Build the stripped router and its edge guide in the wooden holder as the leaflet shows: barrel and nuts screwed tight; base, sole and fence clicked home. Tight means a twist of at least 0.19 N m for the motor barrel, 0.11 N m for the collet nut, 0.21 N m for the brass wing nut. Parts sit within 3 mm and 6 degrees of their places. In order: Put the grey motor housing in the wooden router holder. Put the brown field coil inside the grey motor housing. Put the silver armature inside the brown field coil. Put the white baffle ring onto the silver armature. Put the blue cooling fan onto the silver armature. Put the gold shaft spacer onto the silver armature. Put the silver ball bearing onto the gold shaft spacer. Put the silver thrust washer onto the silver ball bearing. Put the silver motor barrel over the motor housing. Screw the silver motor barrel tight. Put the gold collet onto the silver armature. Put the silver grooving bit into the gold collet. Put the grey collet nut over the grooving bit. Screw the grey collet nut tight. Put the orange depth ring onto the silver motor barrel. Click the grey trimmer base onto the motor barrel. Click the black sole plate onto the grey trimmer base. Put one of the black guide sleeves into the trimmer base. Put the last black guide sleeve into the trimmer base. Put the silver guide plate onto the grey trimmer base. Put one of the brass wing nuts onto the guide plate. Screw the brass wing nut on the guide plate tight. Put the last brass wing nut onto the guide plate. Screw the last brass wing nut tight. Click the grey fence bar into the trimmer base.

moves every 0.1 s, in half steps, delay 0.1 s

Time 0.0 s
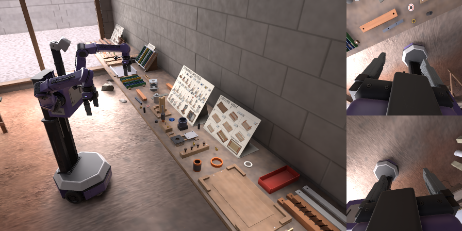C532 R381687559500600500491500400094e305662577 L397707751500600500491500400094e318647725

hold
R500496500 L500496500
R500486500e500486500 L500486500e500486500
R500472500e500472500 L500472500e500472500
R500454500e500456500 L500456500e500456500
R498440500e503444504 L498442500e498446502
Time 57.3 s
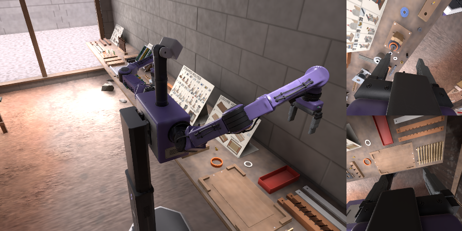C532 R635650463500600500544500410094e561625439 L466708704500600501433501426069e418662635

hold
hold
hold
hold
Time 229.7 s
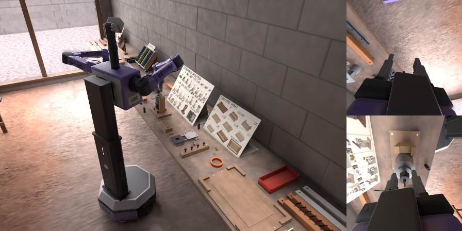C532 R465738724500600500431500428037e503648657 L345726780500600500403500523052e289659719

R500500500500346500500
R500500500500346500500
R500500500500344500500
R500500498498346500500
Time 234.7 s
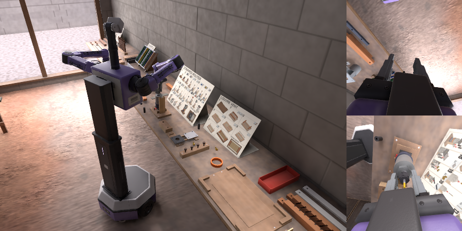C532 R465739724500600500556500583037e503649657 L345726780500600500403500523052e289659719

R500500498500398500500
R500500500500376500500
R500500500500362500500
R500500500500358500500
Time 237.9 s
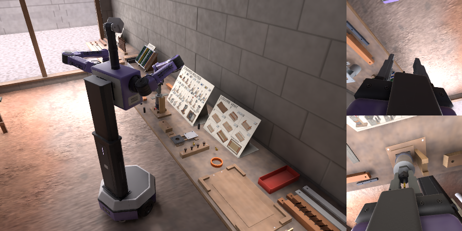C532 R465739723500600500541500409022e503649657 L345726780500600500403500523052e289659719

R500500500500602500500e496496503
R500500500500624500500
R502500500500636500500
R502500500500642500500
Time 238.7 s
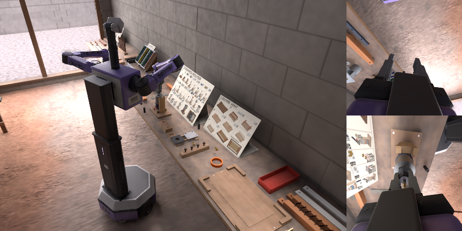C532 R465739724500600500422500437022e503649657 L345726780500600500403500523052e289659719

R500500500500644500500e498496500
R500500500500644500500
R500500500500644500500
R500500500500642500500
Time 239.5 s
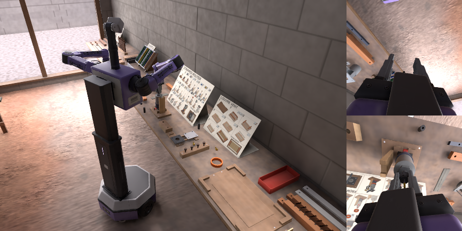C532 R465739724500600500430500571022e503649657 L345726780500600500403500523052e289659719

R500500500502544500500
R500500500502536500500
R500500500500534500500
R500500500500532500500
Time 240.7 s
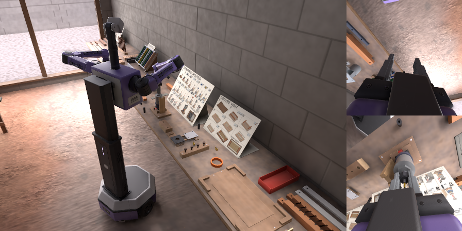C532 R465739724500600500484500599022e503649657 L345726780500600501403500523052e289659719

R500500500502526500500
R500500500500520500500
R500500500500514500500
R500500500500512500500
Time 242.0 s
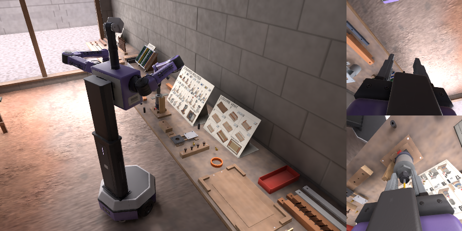C532 R465739724500600500499500600053e504650657 L345726780500600500403500523052e289659719

R500500500500500500532
hold
hold
hold
R500478498
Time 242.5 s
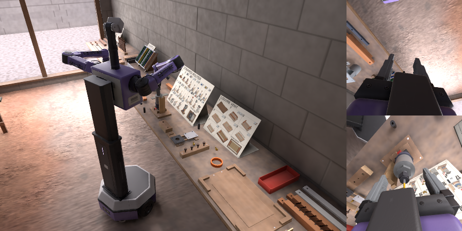C532 R465739724500600500499500600094e504650657 L345726780500600500403500523052e289659719

R505454495
R528432484498506500500
R556428470494514499500
R588452453492522499500
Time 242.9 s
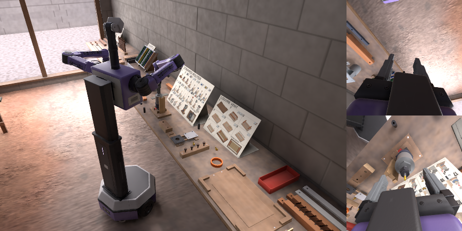C532 R467732722500600499500501600094e504647655 L345726780500600500403500523052e289659719

R612484438490528497500
R625512428488530498500
R630524419487532496500
R629528415487532496500
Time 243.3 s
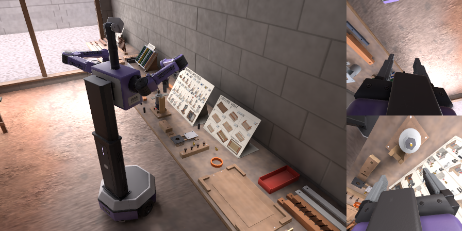C532 R484729713500600494515506599094e510644644 L345726780500600500403500523052e289659719

R625528410487532494500
R622530404487532494500
R619530400487530494500
R617528397487530492500
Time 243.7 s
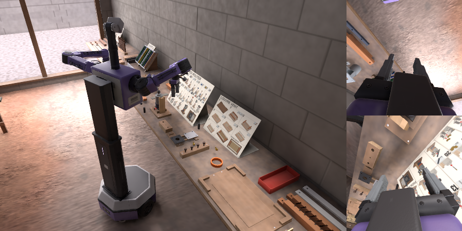C532 R501733701501599489530511595094e515646631 L345726780500600500403500523052e289659719

R612528393487530492500
R610528390487530492500
R605528386489530491500
R603528383489530491500
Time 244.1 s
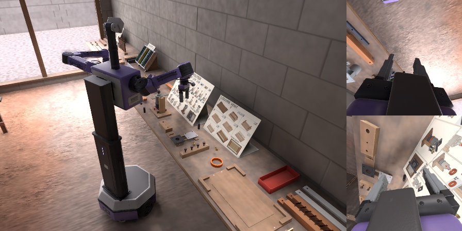C532 R519737685502598482545515588094e518648619 L345726780500600500403500523052e289659719

R598528379488530490500
R596528375488528490500
R591528372488528490500e496516428
R587528369488528490500
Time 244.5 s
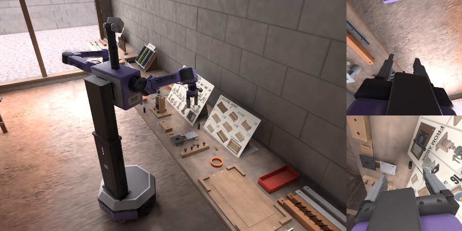C532 R537742664503597476561517577094e519651606 L345726780500600500403500523052e289659719

R582528367488528490500
R576528364488528490500
R574528362486528488500
R569528359486528488500
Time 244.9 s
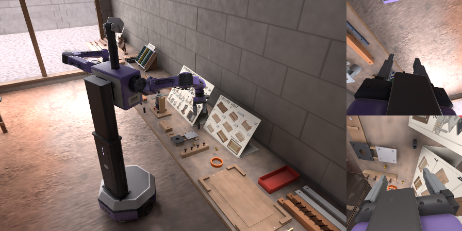C532 R550746643504595470573518566094e518654593 L345726780500600500403500523052e289659719

R565526358488526488500
R559524356488526488500e478512445
R552522355488526488500e477476467
R550518350488526486500e481448493
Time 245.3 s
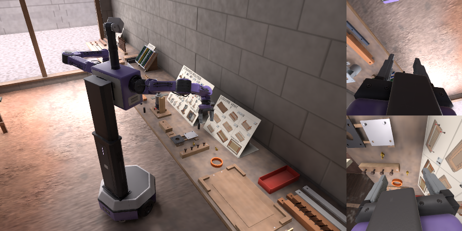C532 R560750621505593464583516554094e515659582 L345726780500600500403500523052e289659719

R545514346488528486500e483434508
R539518345488528484500e488442518
R533524346490528483500e495454525
R527534349490526483500e502470530
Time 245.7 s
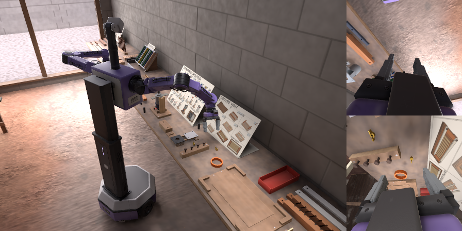C532 R566754598506590458591513540094e512651582 L345726780500600500403500523052e289659719

R522542352490526485500e511488533
R518548354490524485500e517506532
R516552356490524483500e517524520
R513556363492522483500e516544500
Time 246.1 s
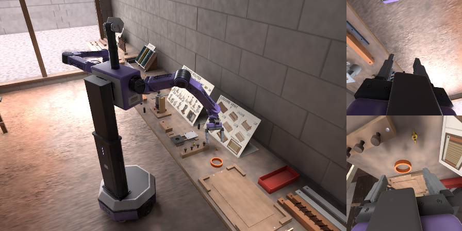C532 R569761574506588452596507526094e513648586 L345726780500600501403500523052e289659719

R511560375492520485500
R508562410494514489500
R504560445
R503544475497504496500
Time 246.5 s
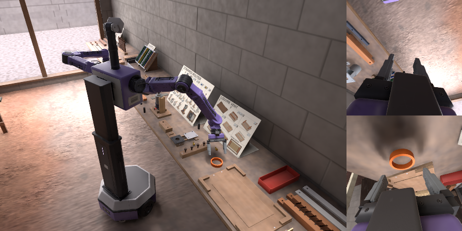C532 R571769557507585448599501516094e515656585 L345726780500600500403500523052e289659718

hold
hold
hold
hold
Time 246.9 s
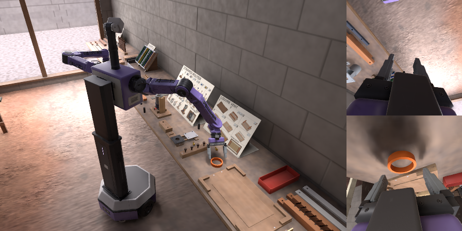C532 R571774554508585447599500514094e516661583 L345726780500600500403500523052e289659718

hold
R496520503
R494540503
R494554501
R496554501
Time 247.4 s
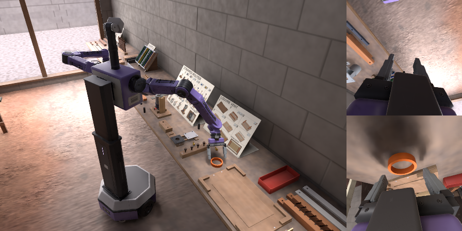C532 R571777555508585447599500514094e516664582 L345726780500600500403500523052e289659718

R498540498
hold
hold
R500502500
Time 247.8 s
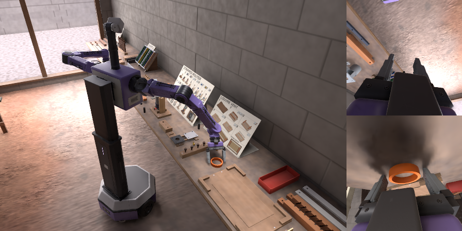C532 R571784554507585447599500514094e515671579 L345726780500600501403500523052e289659718

hold
hold
R500500500500500500460
R500500500500500500460
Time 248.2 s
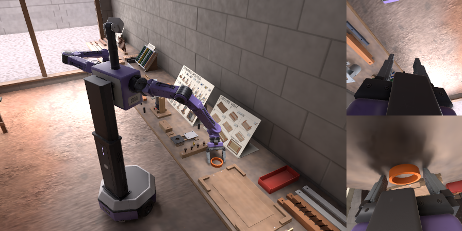C532 R571784554508585447599500514094e515671579 L345726780500600500403500523052e289659718

R500500500500500500460
R500500500500500500490
R500500500500500500490
R500500500500500500490
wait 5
Re492506487
hold
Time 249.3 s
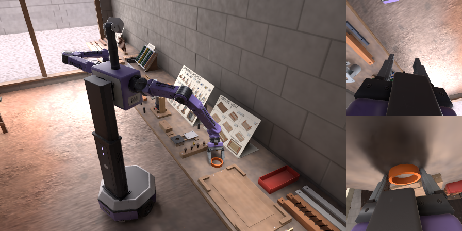C532 R571784555508585447599500514079e515671579 L345726780500600501403500523052e289659719

R500494500e492504487
R498476502
R497452510
R492426531502496502500
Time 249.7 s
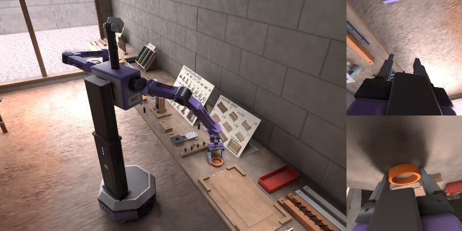C532 R571784554508585447599500514079e514671577 L345726780500600501403500523052e289659719

R484408557502492502500
R473402583502488502500
R466406602502486502500
R460416615502484502500
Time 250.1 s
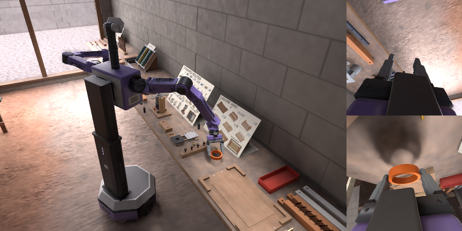C532 R569771562510585449598500518079e515656584 L345726780500600501403500523052e289659719

R457426623502482502500e481406567
R452438632502480502500e481416577
R449450638502478502500e481428577
R445458641502478502500e479440566
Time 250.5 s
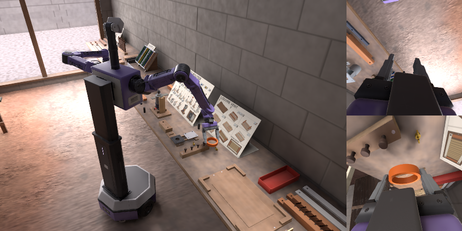C532 R563758581515586451596499528079e512640594 L345726780500600501403500523052e289659719

R441462640502478502500e480450557
R439464638502478502500e479456551
R437466638502478502500e479462551
R435466638502478500500e479466549
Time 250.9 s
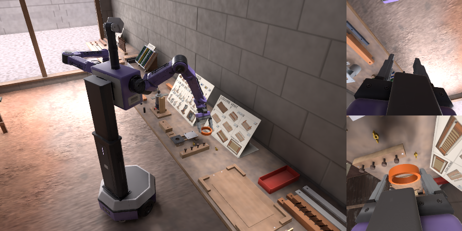C532 R554752602520586454592499539079e509631604 L345726780500600501403500523052e289659719

R432464637502476500500e477468554
R430464635502476500500e477470554
R426464634502478500500e476474556
R424466634500478500500
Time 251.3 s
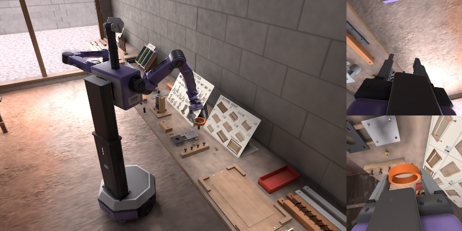C532 R546747621525587457588498548079e505626612 L345726780500600501403500523052e289659719

R422466632500478500500e481486551
R419466630500478500500
R417464629500478500500
R415464627500478500500
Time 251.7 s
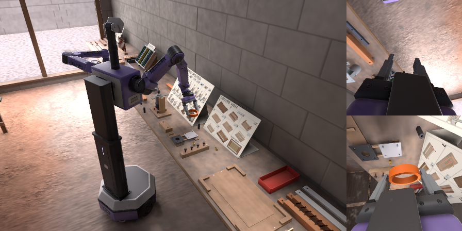C532 R533740644532586461580498559079e502623621 L345726780500600501403500523052e289659719

R413464625500478498500
R410464624500478498500
R408464622498476498500
R404464621498476498500
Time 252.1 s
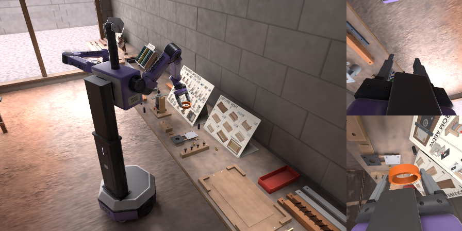C532 R520734664537586464573497568079e497621632 L345726780500600501403500523052e289659719

R402464619498476498500e448496576
R399462617498478498500e442498577
R399462615498478498500e438500575
R397462613498478498500e435504572
